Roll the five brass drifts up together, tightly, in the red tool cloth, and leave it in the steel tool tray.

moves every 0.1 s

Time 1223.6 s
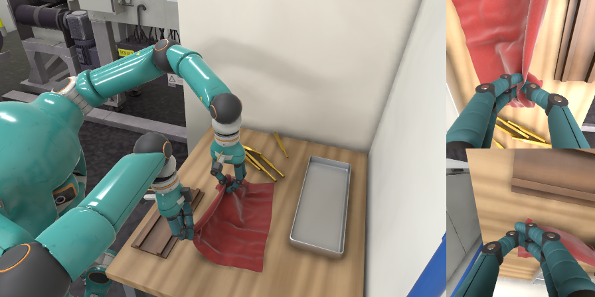C537 R477655373523597491514506599000t500507641i512499646m488495644e437596308 L504652412505600497408506538000t500506645i512495647m488496647e460589476

R502480505499500497500e495477508 L500476505500500498500
R502480505499500497500e496482507 L500476505500500498500
R502482505499500498500e498487506 L500477505499500498500
R501484504499500498500 L499480505
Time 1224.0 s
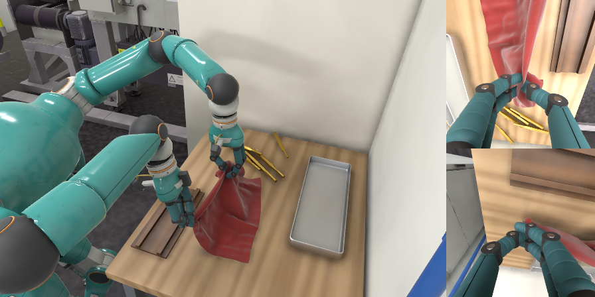C537 R478646375527596489515507599000t500507641i512498646m488495644e435588311 L504641415509600496408509538000t500506645i512495647m488496647e458584479

R501488504499500498500 L499485503500500499500
R501494502 L500492502
hold
hold
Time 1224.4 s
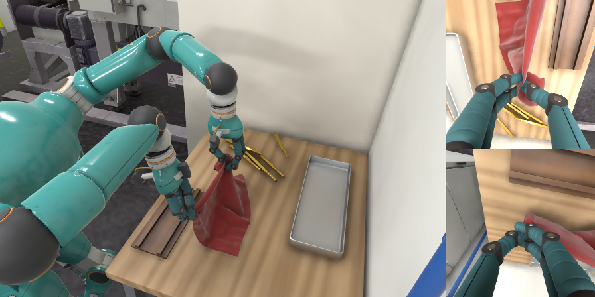C537 R479643376528595488515508599000t500507641i512498646m488495644e435586313 L504637416509599496408510538000t500506645i512495647m488496647e457582480

hold
hold
hold
R500500500
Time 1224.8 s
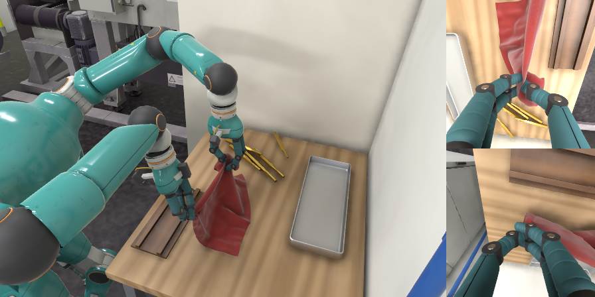C537 R479643376528595488515508599000t500507641i512498646m488495644e435586312 L504637416509599496408510538000t500506645i512495647m488496647e457582480

hold
hold
hold
R502496500500500499500 L502497500499500498500
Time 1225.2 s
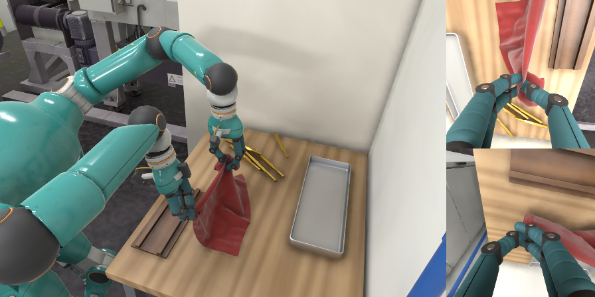C537 R479643376528595488515508599000t500507641i512498646m488495644e435586312 L504637416509599496408510538000t500506645i512495647m488496647e457582480

R505490499499500497500 L504494499498500497500
R509484498498500496500 L506490499498500495500
R511480498498500495500 L508487499498500493500
R514476498498500494500 L510483498497500492500
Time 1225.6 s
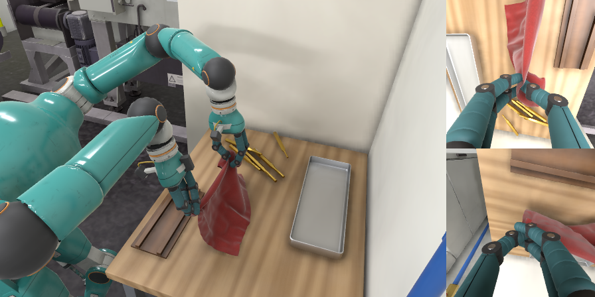C537 R482637375532594487515509598000t500507640i512498646m488495644e434584313 L506634415515599494409517537000t500506645i512495647m488496647e456580481

R516473497497500493500 L511481498496500491500e494491504
R517471496497500492500 L512481498496500491500e493491505
R518472496497500492500 L513481498496500490500e495493505
R520475496497500493500 L515485497496500490500e496495505
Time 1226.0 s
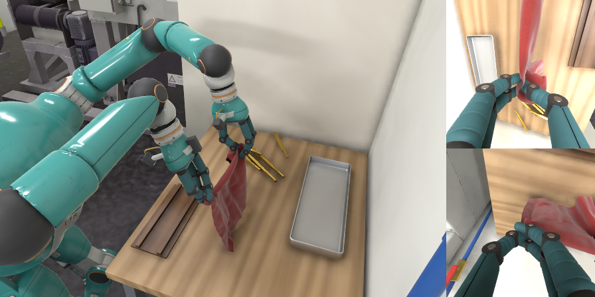C537 R490624373544588483516511598000t500507641i512498646m488495644e433580316 L512624414531594488413533536000t500506645i512495647m488496647e453577483

R522480495497500493500 L516489497496500490500
R523484494497500493500 L519492496497500492500
R523488493498500494500 L520493495497500493500
R523492493498500495500 L520495495497500494500
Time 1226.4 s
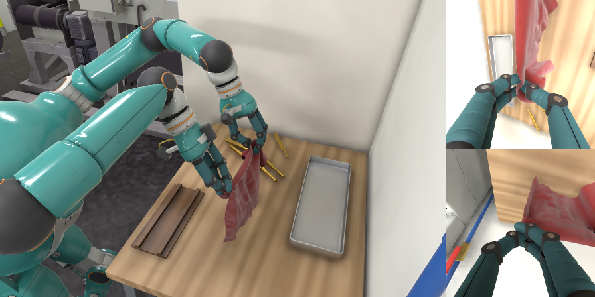C537 R500616371552583479518514598000t500507641i512498646m488495644e434579318 L521620412542589483417545533000t500506645i512495647m488496647e453577483

R522495494498500496500 L519497494498500495500
R522496494498500496500 L519499494498500495500
R522497493498500496500e502500504 L519499495498500494500
R521497494499500496500 L519499495498500495500
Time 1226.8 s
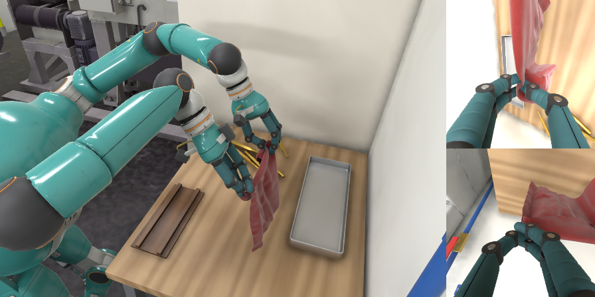C537 R511614368556580477518515597000t500507641i512498646m488495644e436580320 L529619410549585480421553532000t500506645i512496647m488496646e455579480

R521496494499500496500 L519499495498500495500
R521497493499500496500 L518499495498500494500
R520497494498500496500 L517500495498500495500
R516498496498500497500 L514500496498500496500
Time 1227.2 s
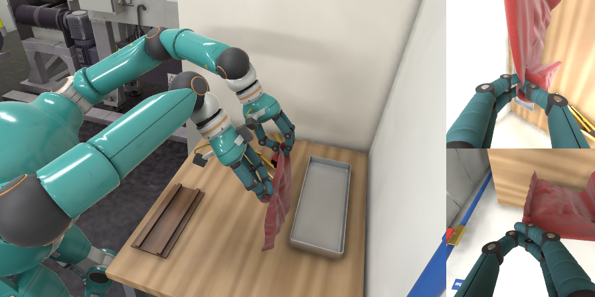C537 R520612365560576475519516597000t500507641i512498646m488495644e438581322 L538619408555581478425559530000t500506645i512496647m488496646e457582476

R511499497499500498500 L510500497499500497500
R505499498500500498500 L505500499
R502499499
L500500500
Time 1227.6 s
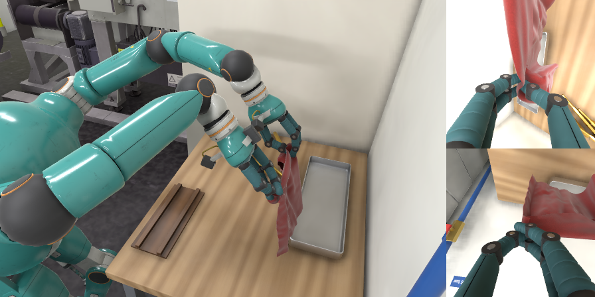C537 R523612364562574475520517597000t500507641i512498646m488495644e438581323 L540618407557579477427561530000t500505645i512496647m488496646e458583475

hold
hold
hold
hold
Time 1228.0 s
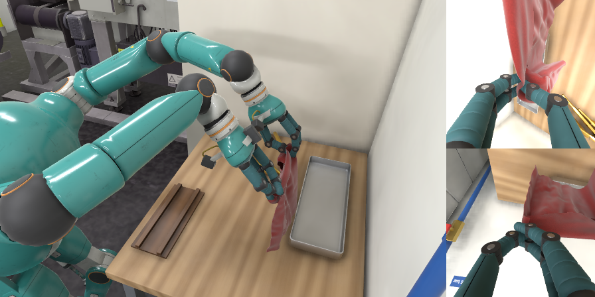C537 R523612364562574475520517597000t500507641i512498646m488495644e438581323 L540619407557579477427561530000t500505645i512496647m488496646e458583475

hold
hold
hold
hold
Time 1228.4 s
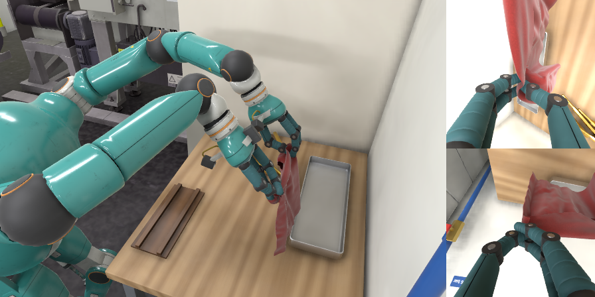C537 R523612364562574475520516597000t500507641i512498646m488495644e438581323 L540619407557579477427561530000t500505645i512496647m488496646e458583475

hold
hold
hold
hold
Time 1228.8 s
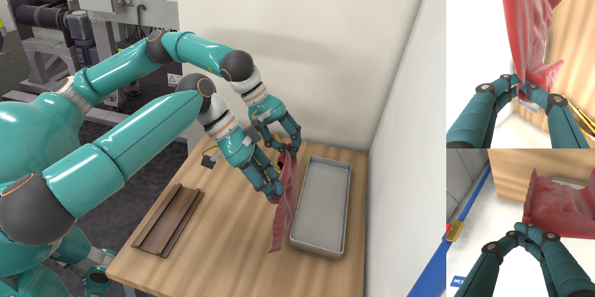C537 R523612364562574475520516597000t500507641i512498646m488495644e438581323 L540619407557579477427561530000t500505645i512496647m488496646e458583475

hold
hold
hold
Ri500484490
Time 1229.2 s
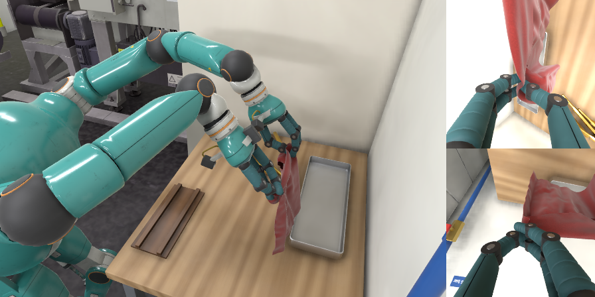C537 R523612364562574475520516597000t500507641i512498646m488495644e438581323 L540619407557579477427561530000t500505645i512496647m488496646e458583475

hold
hold
hold
hold
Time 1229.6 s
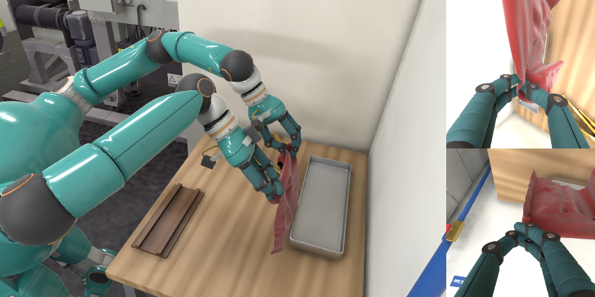C537 R523612364562574475520516597000t500507641i512498646m488495644e438581323 L540619407557579477427561530000t500505645i512496647m488496646e458583475

hold
hold
hold
hold
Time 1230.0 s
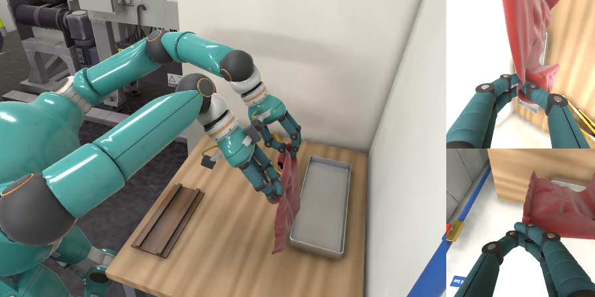C537 R523612364562574475520516597000t500507641i512498646m488495644e438581323 L540619407557579477427561530000t500505645i512496647m488496646e458583475

hold
hold
hold
hold
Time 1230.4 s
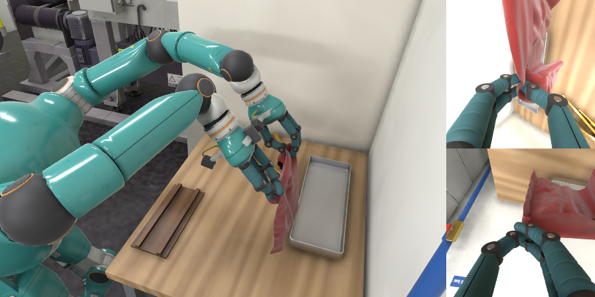C537 R523612364562574475520516597000t500507641i512498646m488495644e438581323 L540619407557579477427561530000t500505645i512496647m488496646e458583475

hold
hold
hold
hold
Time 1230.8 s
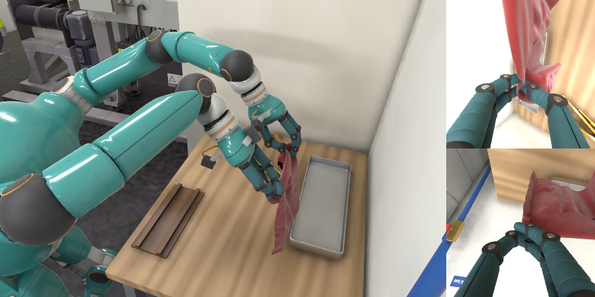C537 R523612364562574475520516597000t500507640i512498646m488495644e438581323 L540619407557579477427561530000t500505645i512496647m488496646e458583475

hold
hold
hold
hold
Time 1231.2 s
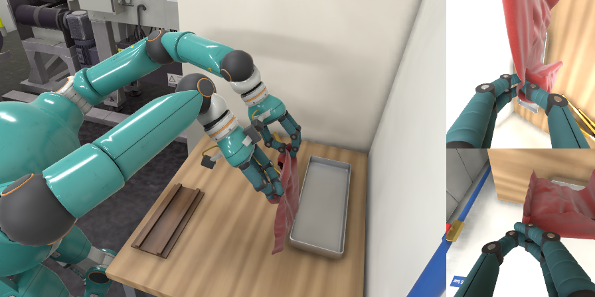C537 R523612364562574475520516597000t500507641i512498646m488495644e438581323 L540619407557579477427561530000t500505645i512496647m488496646e458583475

hold
hold
hold
hold
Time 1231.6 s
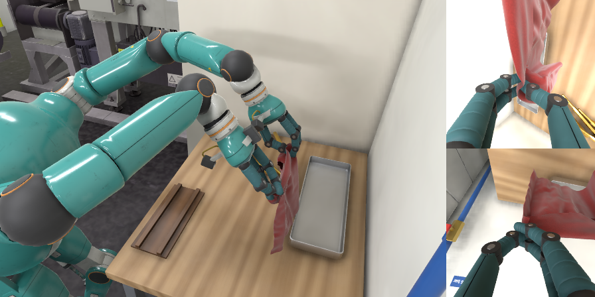C537 R523612364562574475520516597000t500507641i512498646m488495644e438581323 L540619407557579477427561530000t500505645i512496647m488496646e458583475

R503501505 L504500505
R507501511 L508501511
R510501515 L510502516
R510502516 L511503517
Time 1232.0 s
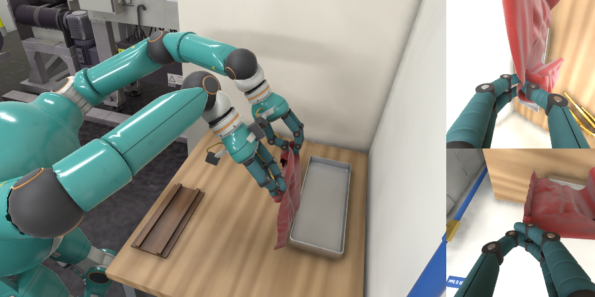C537 R526612368562574475520516597000t500507640i512498646m488495644e441582327 L543619411557579477427561530000t500505645i512496647m488496646e458584477

R510504516 L510505516
R509507514 L509509514
R507511508 L507514509e501504506
R503515503 L503518503
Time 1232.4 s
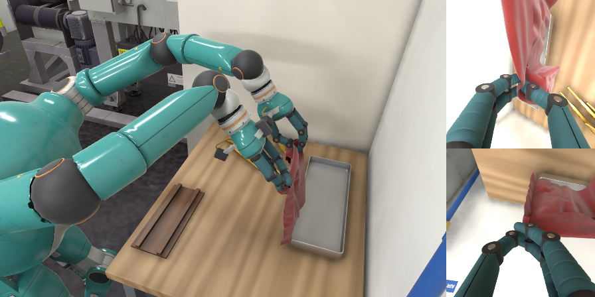C537 R530616374562574475520516597000t500507641i512498646m488495644e444583333 L547623417557579477427561530000t500505645i512496647m488496646e459586480

R499518499 L499519499
R495519497501500501500 L496520498500500501500
R491518497501500503500 L492518497501500503500
R487518497501500504500 L488516497501500504500
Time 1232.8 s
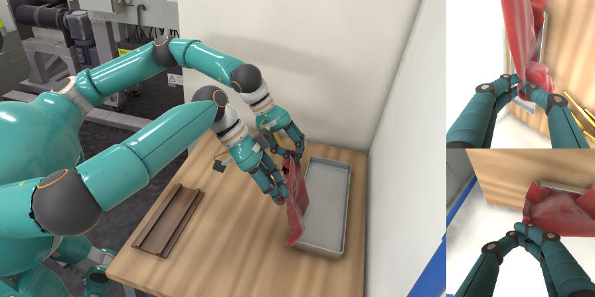C537 R528624373560576475519516597000t500507641i512498646m488495644e444586330 L545632416555580478426560530000t500506645i512496647m488496646e460588481

R484517497502500505500e496501489 L486515496502500504500
R484517497502500505500 L486515496502500504500
R484516497502500505500 L486514496502500505500
R483517497502500505500 L486515497502500505500
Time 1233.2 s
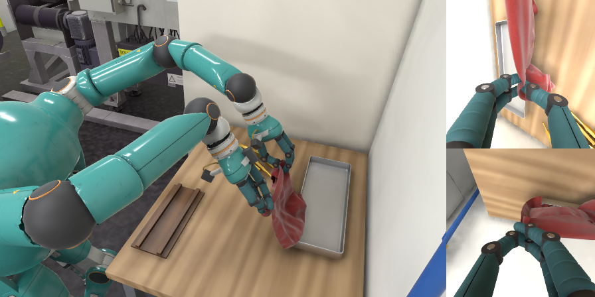C537 R520631372555580478518515597000t500507641i512497646m488495644e443587325 L539638415550584480422554532000t500506645i512496647m488496647e460589482

R483517498502500505500 L485514496502500505500
R483517498502500505500 L485514497502500505500
R483515498502500505500 L485514497502500505500
R483515498502500505500 L485513498502500506500
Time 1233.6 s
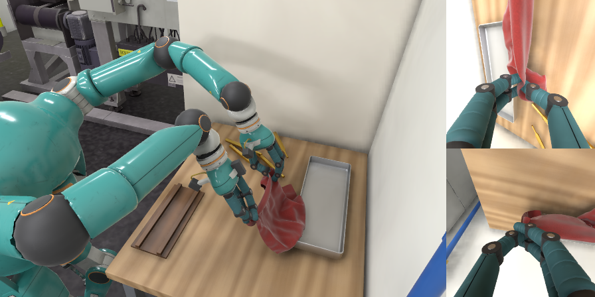C537 R512639371549585480517513598000t500507641i512497646m488495644e442590320 L532645413544588482418547533000t500506645i512496647m488496647e460589481

R482515499502500505500 L485511498502500506500
R481514500502500506500 L486511498502500506500
R481514500503500506500 L486510498503500506500
R481514500502500506500 L485510498503500506500e499498496
